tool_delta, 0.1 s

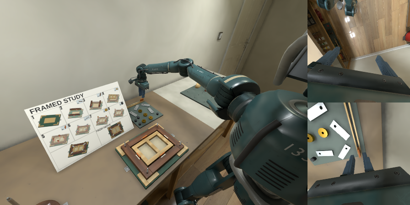R -55 560 888, 1 100 1, -67 0 75, 24. L 141 375 -98, 0 100 0, 21 0 -98, 110. Base. Camera 1432, 4 57 82, 100 -6 0

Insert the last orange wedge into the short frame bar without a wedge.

R499500505 L500500500 B500500500
